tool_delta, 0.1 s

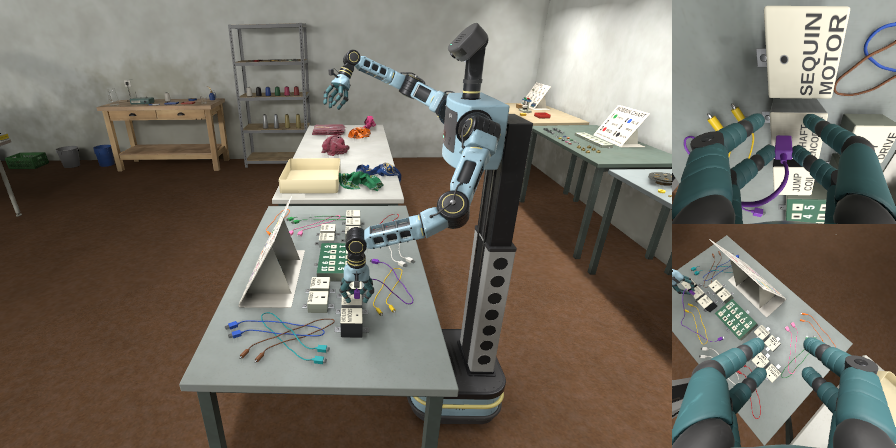R -22 294 1898, -41 83 -38, -68 0 74, 40, tips 19 -28 131, 19 28 131, -19 28 131, -19 -28 131. L 53 804 1139, 1 99 10, -100 1 5, 39, tips 19 28 132, 19 -28 131, -19 -16 127, -19 15 127. Base. Camera 888, -1 43 90, 100 2 0

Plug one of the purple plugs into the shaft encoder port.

R500500500500500500501t500499500i500500501m500500501r500500501 L501500498500500500501t500500500i500500500m500508496r500493496 B500500500
